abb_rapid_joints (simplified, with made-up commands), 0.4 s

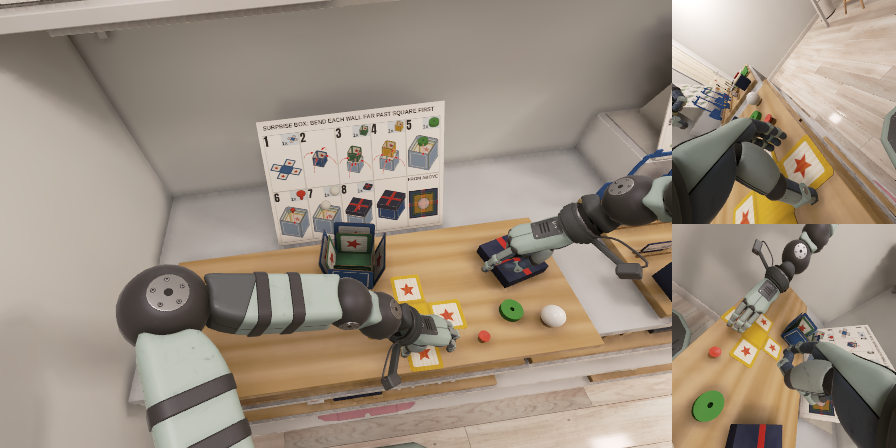R joints 133 59 54 112 46 -32 -100, 444 -201 162, 0 0 -100, 26 96 0, 0, tips 28 65 80, 24 93 102, 5 33 53, -9 31 49. L joints 109 25 60 122 24 1 -84, 354 -32 46, 0 -3 -100, -3 100 -3, 72, tips 13 3 104, 18 -82 105, 3 -82 105, -10 -82 102. Torso joints 688. Base. Camera 165 133 715, 61 -4 -79, -12 -99 -5
T_ROB_R: MoveAbsJ [132.8,59.4,54.2,112.2,45.7,-31.9,-100.1], v10, fine, tool0;
T_ROB_R: g_MoveTo 0.0;
T_ROB_R: Set_thumb [27.8,65.3,79.5];
T_ROB_R: Set_index [23.8,92.7,101.7];
T_ROB_R: Set_middle [4.8,33.5,53.5];
T_ROB_R: Set_ring [-8.6,31.2,49.3];
T_ROB_L: MoveAbsJ [109.1,24.8,59.9,122.2,24.3,0.5,-83.7], v10, fine, tool0;
T_ROB_L: g_MoveTo 72.2;
T_ROB_L: Set_thumb [12.8,3.2,104.1];
T_ROB_L: Set_index [18.0,-81.8,105.4];
T_ROB_L: Set_middle [3.4,-81.5,104.9];
T_ROB_L: Set_ring [-10.2,-81.8,102.2];
Set_torso [687.6];
Set_base [0.0,0.0,0.0];

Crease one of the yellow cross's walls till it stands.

T_ROB_R: MoveAbsJ [132.7,59.4,54.2,112.1,45.7,-32.0,-100.1], v10, fine, tool0;
T_ROB_R: Set_thumb [27.8,65.2,79.5];
T_ROB_R: Set_index [23.8,92.6,101.8];
T_ROB_R: Set_middle [4.8,33.5,53.4];
T_ROB_R: Set_ring [-8.6,31.2,49.2];
T_ROB_L: MoveAbsJ [113.4,25.6,61.8,123.2,25.7,-2.9,-80.2], v80, fine, tool0;
T_ROB_L: g_MoveTo 72.3;
T_ROB_L: Set_thumb [12.5,3.7,104.0];
T_ROB_L: Set_index [17.9,-81.3,106.0];
T_ROB_L: Set_middle [3.5,-81.3,105.6];
T_ROB_L: Set_ring [-10.1,-82.4,102.6];
